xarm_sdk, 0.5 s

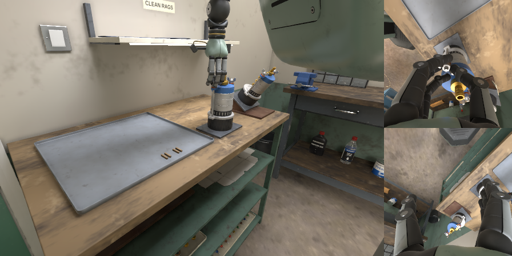R 449 -184 362, 0 0 -100, 0 100 0, 126, tips 0 -75 145, 23 74 147, 0 74 147, -23 74 147. L 579 123 213, -1 0 -100, 98 20 -1, 13, tips 0 13 144, 23 0 144, 0 -18 148, -23 0 144. Base. Camera -153 219 343, 92 -2 -40, -2 -100 2
right.set_servo_cartesian([449.2, -184.0, 362.3, 179.9, -0.1, 180.0])
right.set_gripper_position(850)
right.move_thumb(0.0, -75.3, 145.1)
right.move_index(23.0, 73.6, 146.7)
right.move_middle(0.0, 73.6, 146.7)
right.move_ring(-23.0, 73.6, 146.7)
left.set_servo_cartesian([578.9, 122.7, 213.4, -179.6, -0.1, 101.7])
left.set_gripper_position(90)
left.move_thumb(0.0, 13.0, 143.9)
left.move_index(23.0, 0.0, 143.8)
left.move_middle(0.0, -18.1, 148.1)
left.move_ring(-23.0, 0.4, 143.5)
base.move(0.0, 0.0, 0.0)

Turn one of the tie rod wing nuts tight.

right.set_servo_cartesian([448.8, -184.3, 362.3, 179.9, 0.0, 180.0])
left.set_servo_cartesian([579.1, 122.8, 212.7, -179.9, -0.2, 98.8])
left.set_gripper_position(0)
left.move_thumb(0.0, 1.5, 138.8)
left.move_index(23.0, -0.3, 143.8)
left.move_middle(0.0, -3.8, 143.4)
left.move_ring(-23.0, 0.1, 143.5)
base.move(0.1, -0.2, 0.0)
